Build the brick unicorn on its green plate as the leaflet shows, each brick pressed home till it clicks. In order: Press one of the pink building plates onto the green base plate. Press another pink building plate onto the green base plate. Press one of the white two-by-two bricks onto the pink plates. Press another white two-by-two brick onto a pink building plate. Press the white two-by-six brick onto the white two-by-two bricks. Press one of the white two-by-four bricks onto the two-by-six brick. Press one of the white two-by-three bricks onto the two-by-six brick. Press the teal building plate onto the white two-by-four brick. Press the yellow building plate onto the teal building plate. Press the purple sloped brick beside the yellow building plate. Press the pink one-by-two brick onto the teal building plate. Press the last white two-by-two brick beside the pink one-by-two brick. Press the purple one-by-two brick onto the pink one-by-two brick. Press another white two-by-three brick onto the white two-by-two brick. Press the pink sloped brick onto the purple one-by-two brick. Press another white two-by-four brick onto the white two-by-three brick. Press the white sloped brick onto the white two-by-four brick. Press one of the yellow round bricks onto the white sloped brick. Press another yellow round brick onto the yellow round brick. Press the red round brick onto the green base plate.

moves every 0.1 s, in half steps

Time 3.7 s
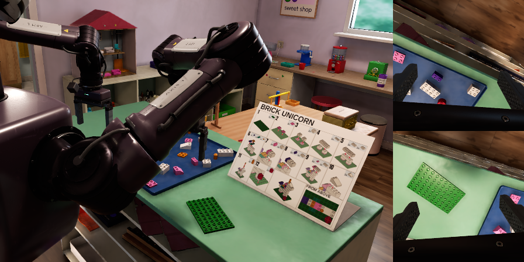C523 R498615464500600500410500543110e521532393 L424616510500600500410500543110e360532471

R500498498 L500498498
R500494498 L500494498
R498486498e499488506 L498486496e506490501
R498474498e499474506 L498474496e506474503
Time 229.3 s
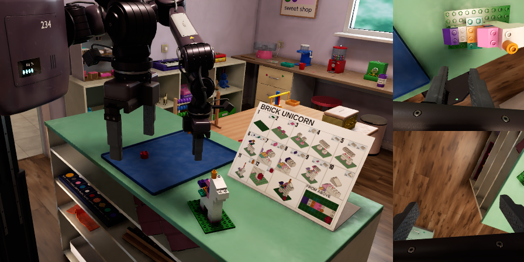C523 R477576394500600500534500594110e409493363 L508623480500600500519500402028e481522539

L493514606500488500500
L493516606500488500500
L493516606500490500500
L493516604502490500500
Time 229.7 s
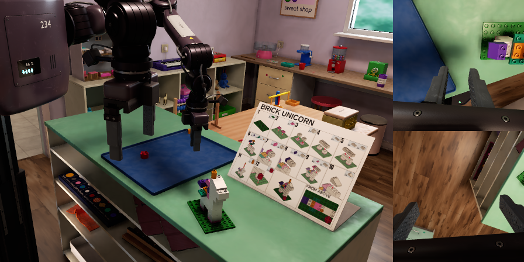C523 R477576394500600500534500594110e409493363 L507627503500600499527499404028e473525558

L493514604502490500500
L493514606500490500500
L493514606500490500500
L491514604502488500500e444534555
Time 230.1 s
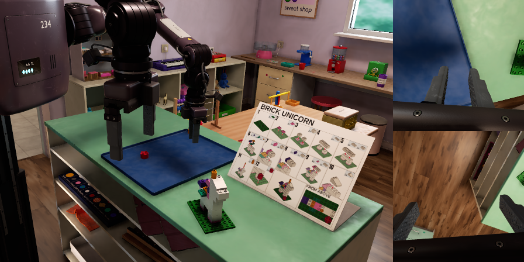C523 R477576394500600500534500594110e409493363 L506630526500600499535500406028e461530574

L493514604502488500500
L493514606500490500500
L495514603500490500500
L492514602502490500500
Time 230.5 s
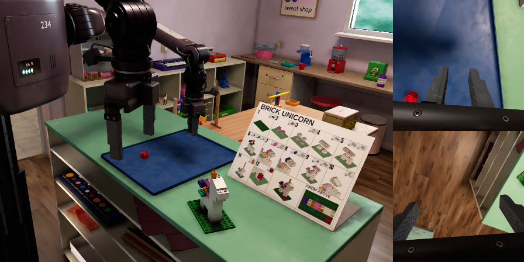C523 R477576394500600500534500594110e409493363 L505634549500600500542500409028e447536584

L492514602502490500500
L493514604500488500500
L491514604500488500500
L491514604502490500500
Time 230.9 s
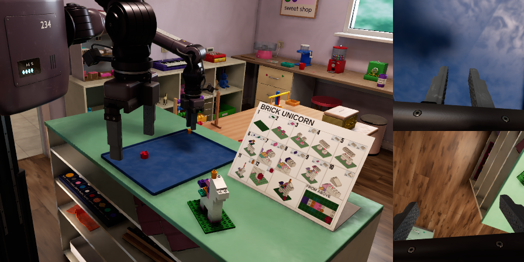C523 R477576394500600500534500594110e409493363 L503638573499600499550500413028e438539588

L495514603502490498500
L495514603500488498500
L493514604500490500500
L491514604502490500500
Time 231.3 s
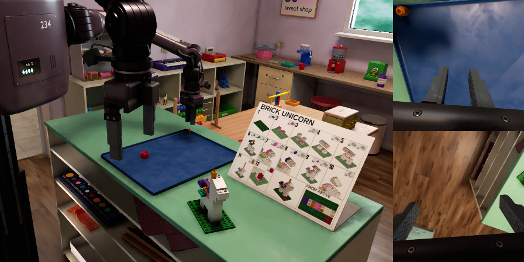C523 R477576394500600500534500594110e409493363 L502641596500600499557500418028e435539589

L492516602502490500500
L494518599502490500500
L493522594502490500500
L494524583502488498500
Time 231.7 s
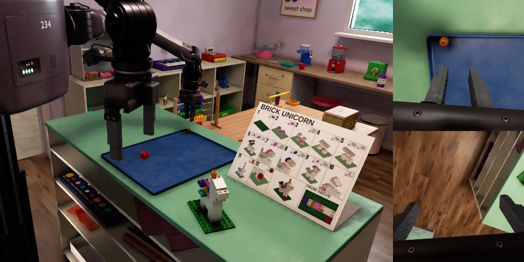C523 R477576394500600500534500594110e409493363 L501646615499600500562500422028e442539586

L495526559500488498500
L494526535500490500500e535526477
L496516515
L494504503
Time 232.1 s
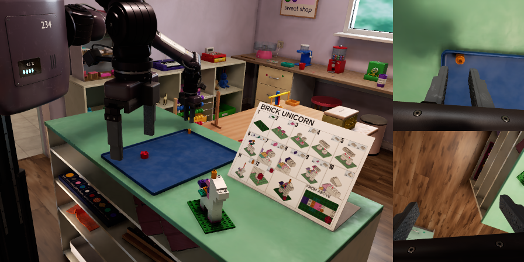C523 R477576394500600500534500594110e409493363 L501651625500600499567500426028e448543583

hold
hold
hold
hold
hold
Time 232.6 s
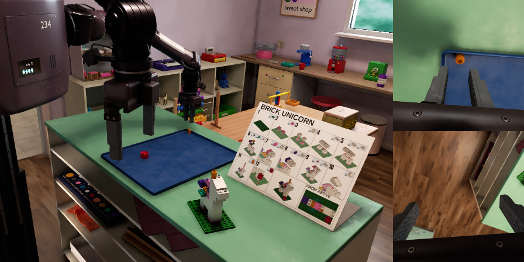C523 R477576394500600500534500594110e409493363 L500651625500600500567500426028e448543583

L496496497
L496496497
hold
hold
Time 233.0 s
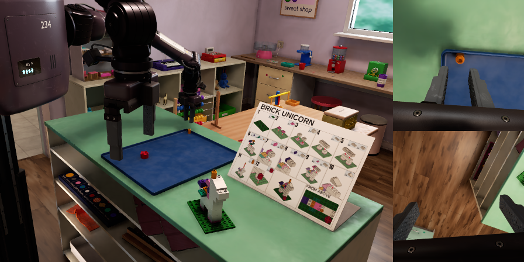C523 R477576394500600500534500594110e409493363 L500651624500600500567500426028e448543583

L498512496
L500526496
L500532496
L500532496
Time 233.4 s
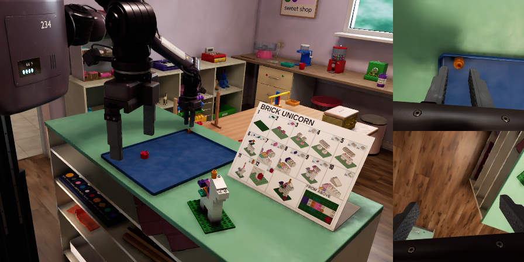C523 R477576394500600500534500594110e409493363 L501656624500600500567500426028e450545581

L498534496
L496532499
L496526499
L498520498
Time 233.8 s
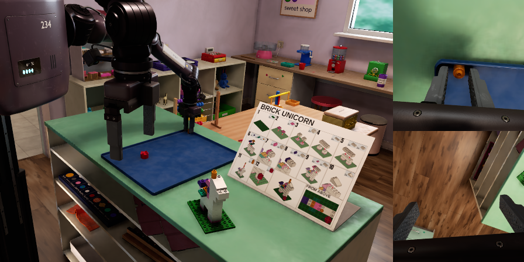C523 R477576394500600500534500594110e409493363 L500664624499600500567500426028e453550579

L500510498
L498502498
hold
hold
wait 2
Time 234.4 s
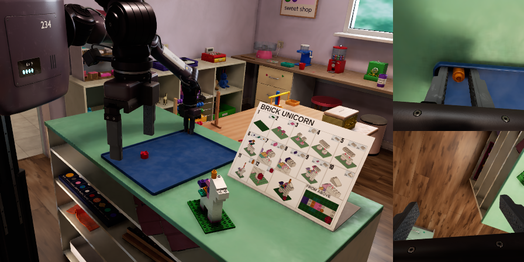C523 R477576394500600500534500594110e409493363 L501666624500600500567500426028e453552578

L496496499500498500472
hold
hold
hold
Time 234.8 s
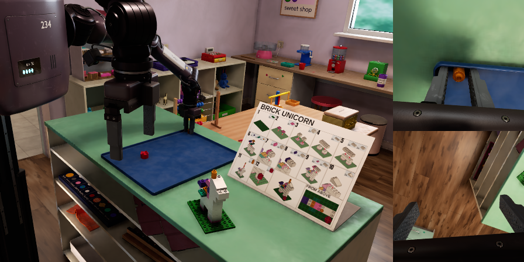C523 R477576394500600500534500594110e409493363 L501665624500600500568500427021e453552578

hold
hold
hold
hold
L498482498
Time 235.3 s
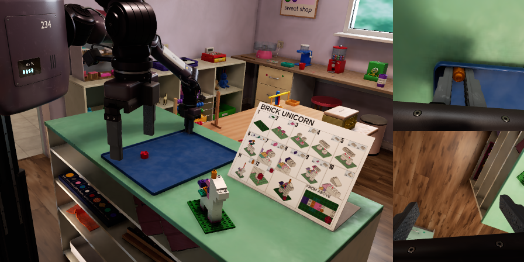C523 R477576394500600500534500594110e409493363 L501665624500600500568500427014e453552578

L498456496
L499444476
L502450435
L506458404500498500500
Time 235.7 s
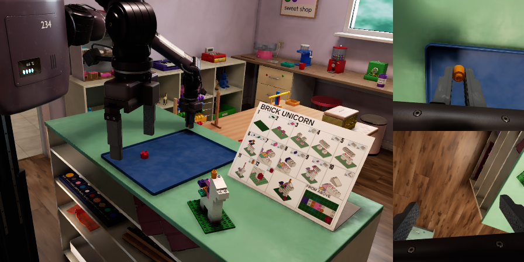C523 R477576394500600500534500594110e409493363 L502655615500600500568500427014e448543583

L509462396
L509466396500498500500
L511470396500498500500
L511470396498498500500
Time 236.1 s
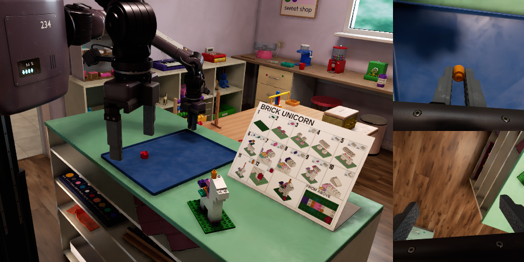C523 R477576394500600500534500594110e409493363 L505648592500600501569500428014e441539587

L509470396498498500500
L507470394500496500500
L507470394
L509470396500498500500
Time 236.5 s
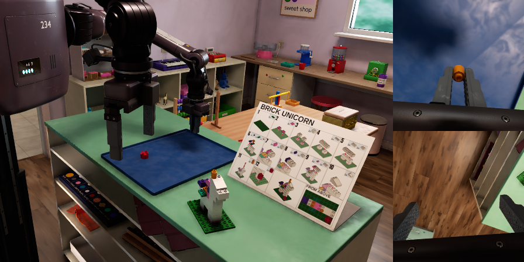C523 R477576394500600500534500594110e409493363 L507642572500600501571500429014e442539586

L511472396498498500500
L511474394498498500500
Re504500503 L509474394500498500500e551496470
L509474394500498500500
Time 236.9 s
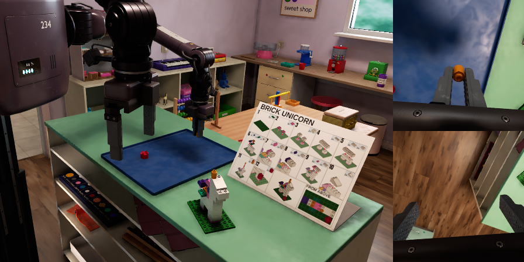C523 R477576394500600500534500594110e409493363 L510636547501600500572500431014e450539582

L511474396500498500500
L507480394500498502500
L509480394498498500500
L509480394498498500500
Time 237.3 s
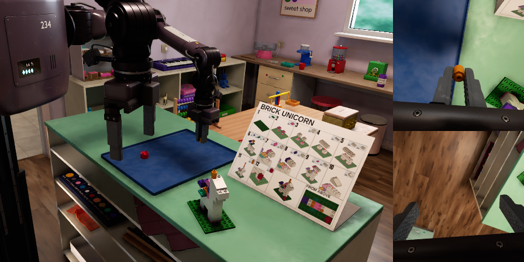C523 R477576394500600500534500594110e409493363 L513632524500600500573500432014e461538573

L509480394500498500500e559496436
L509482394500496500500e556492431
Re506500503 L509482392e555486423
L509482392e552474415
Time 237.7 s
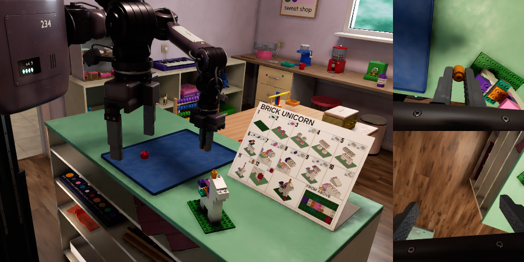C523 R477576394500600500534500594110e409493363 L516628500500600500575500433014e474536559

L509482394500498500500e547468409
L509482394e540468404
L509482396500498498500e534480397
L510482400500498498500e526488400
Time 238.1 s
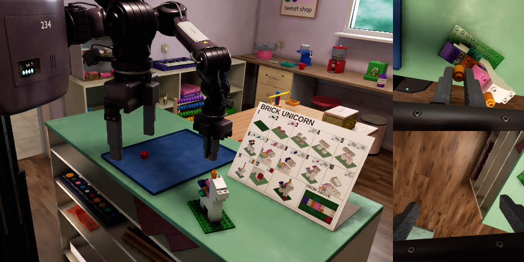C523 R477576394500600500534500594110e409493363 L519625480500600500575500434014e482530539

L508486406500496500500e518486401
L506486421e510486416
L505490441
L502494466
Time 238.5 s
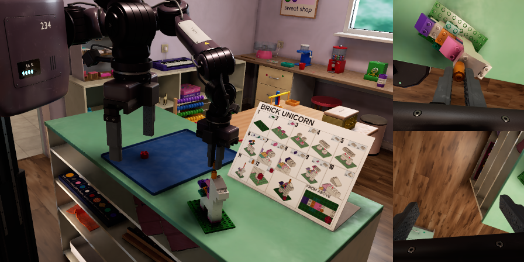C523 R477576393500600500534500594110e409493363 L521622461500600500577500436014e485527522

L499496488498498500500
hold
hold
hold
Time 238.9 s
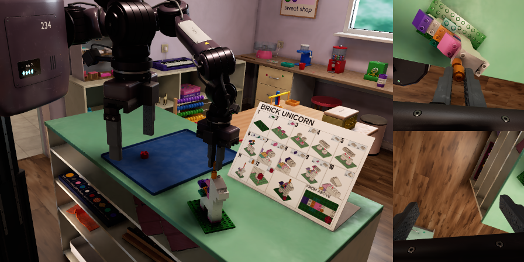C523 R477576394500600500534500594110e409493363 L521622460500600499577500436014e485528521

hold
hold
hold
L498500502
hold
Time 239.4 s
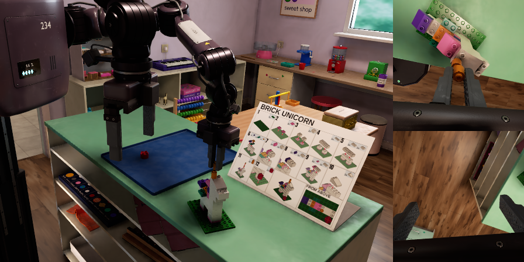C523 R477576393500600500534500594110e409493363 L521622460500600499577500436014e485528521

hold
hold
L494500501
L490502501
L492504501
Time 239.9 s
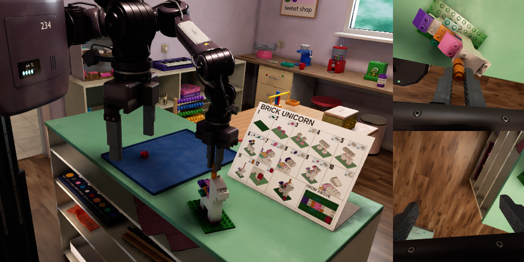C523 R477576393500600500534500594110e409493363 L520623460500600499577500436014e485528521

hold
hold
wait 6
L496506502
L497512504
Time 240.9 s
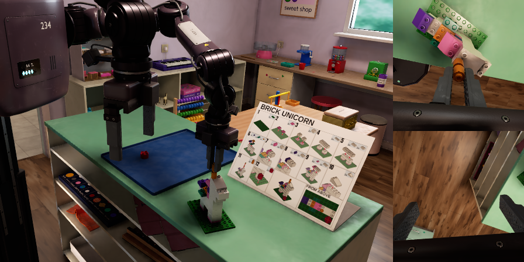C523 R477576393500600500534500594110e409493363 L520624460500600499577500436014e485528521

L498514502
L498512502
hold
hold
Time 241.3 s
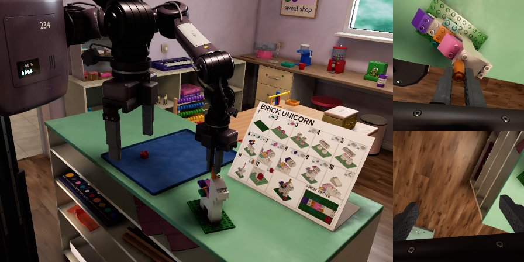C523 R476576393500600500534500594110e409493363 L520625460500600499577500436014e485529521

L498506502
L496502502
hold
hold
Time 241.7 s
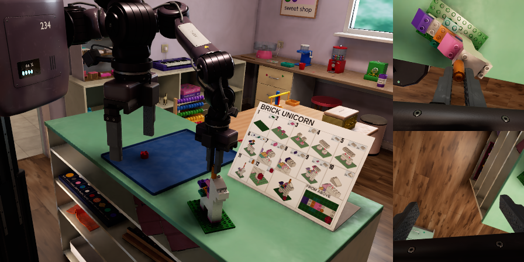C523 R477576393500600500534500594110e409493363 L520625460500600499577500436014e485529521

hold
L496502502500500500529
hold
hold
hold
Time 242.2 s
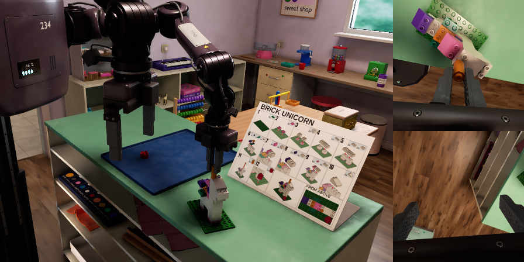C523 R477576393500600500534500594110e409493363 L520625460500600499577500436016e485529521

hold
hold
hold
hold
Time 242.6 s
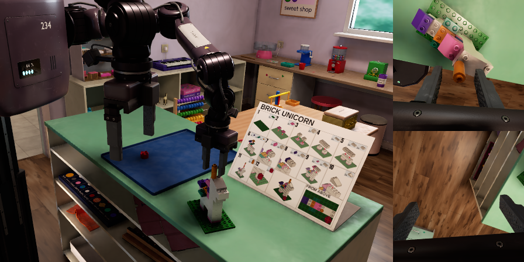C523 R477576393500600500534500594110e409493363 L520625461500600499577500436043e485529521

L498482500
L498458502502498498500
L485454522504492498500e496472517
L463470555505484495500e492466545
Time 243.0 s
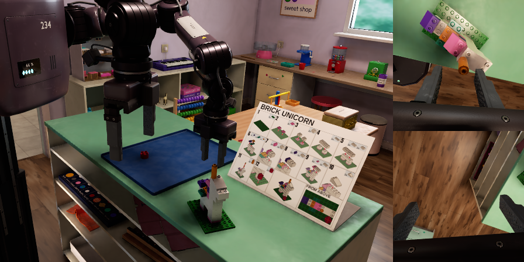C523 R477576393500600500534500594110e409493363 L519619462501600501579500438043e485525524

L450494581507478495500e488476566
L443514590507476495500e488500566
L442526588507476495500e488512562
L444534588508476497500e485514558
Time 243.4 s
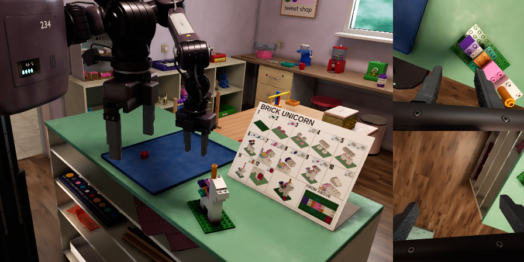C523 R477576394500600500534500594110e409493363 L506622483505600507589499455043e481523540

L446534585510474497500
L444534584510474497500
L442534584510476497500
L442534586510476499500
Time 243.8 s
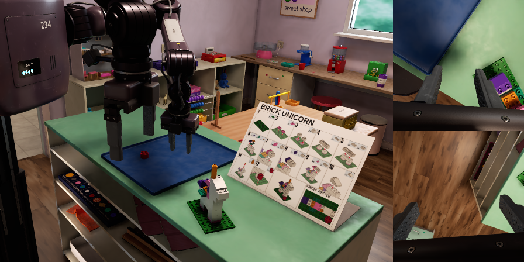C523 R477576393500600500534500594110e409493363 L496629499505599514596499471043e477527553

L444534586510476499500
L444536586510476499500
L444534584510476499500
L442534582510476499500
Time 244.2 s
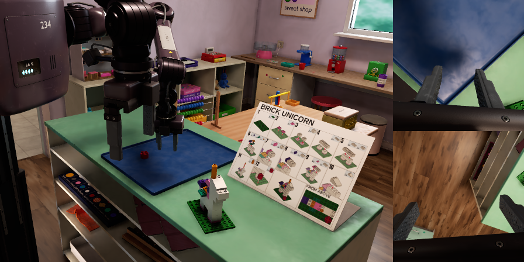C523 R477576394500600500534500594110e409493363 L482638520502597523600500491043e470532564

L442534584510476499500
L442534584510476499500
L442536582510476501500
L444538582510474501500
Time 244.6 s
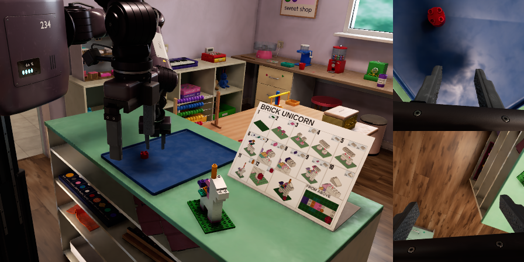C523 R477576394500600500534500594110e409493363 L470646538497595530599500510043e460537575

L447538579510474501500e452524536
L452540570508476501500e457522529
L461538557508476501500e476516515
L473530540510476503500
